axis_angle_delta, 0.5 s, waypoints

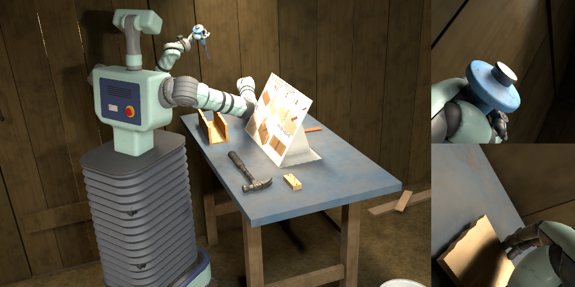R 661 -144 27, 20 -17 -96, 66 75 1, 65, tips 12 1 105, 19 80 106, 3 77 105. L 542 -31 442, 48 -88 1, -80 -44 -41, 0, tips 9 -49 91, 16 -27 76, 5 -32 57. Base. Camera -1337 -1456 973, 72 55 -42, 58 -81 -8

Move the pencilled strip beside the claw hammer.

right position: 0.0 0.0 2.0; rotation: 0.05 0.88 0.47 0.2; gripper: 5.0; thumb: 0.2 3.3 -0.4; index: -0.1 -2.3 -0.1; middle: 0.1 -0.7 0.0
left position: -0.1 0.0 0.0; rotation: 0.42 0.29 0.86 0.8; thumb: 0.9 -2.0 -1.6; index: -0.1 0.2 -0.2; middle: 0.1 -0.1 -0.9
base: 0.1 0.1 0.1
